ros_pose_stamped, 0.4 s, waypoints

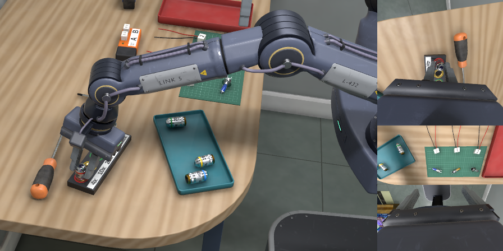R 423 -88 226, 0 0 -100, 0 -100 0, 110. L 726 282 43, 25 4 -97, 91 -35 22, 24. Camera 519 1147 944, 0 -75 -66, -100 -6 7
right_pose: {position: {x: 0.4228, y: -0.0882, z: 0.2264}, orientation: {x: 1.000, y: 0.000, z: -0.001, w: 0.000}}
right_gripper: {position: 0.1100}
left_pose: {position: {x: 0.7255, y: 0.2823, z: 0.0431}, orientation: {x: 0.815, y: 0.565, z: 0.114, w: 0.055}}
left_gripper: {position: 0.0236}

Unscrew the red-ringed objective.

right_pose: {position: {x: 0.4229, y: -0.0881, z: 0.2262}, orientation: {x: 1.000, y: 0.000, z: -0.001, w: 0.000}}
left_pose: {position: {x: 0.7260, y: 0.2822, z: 0.0412}, orientation: {x: 0.487, y: 0.864, z: 0.078, w: 0.104}}
left_gripper: {position: 0.0174}
